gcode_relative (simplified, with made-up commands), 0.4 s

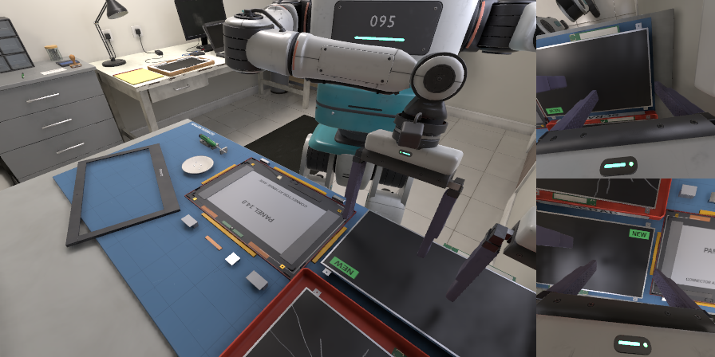R 445 85 71, 21 -3 -98, -35 -93 -5, 128. L 556 255 67, -2 -5 -100, 36 93 -5, 128. Base. Camera 824 28 443, -73 -32 -61, -38 92 -2

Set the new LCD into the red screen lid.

T1 G91 G1 X0.4 Y1.4 Z-7.9
T2 G91 G1 X0.3 Y1.1 Z-7.8 A0.0 B0.0 C0.0 S127.8
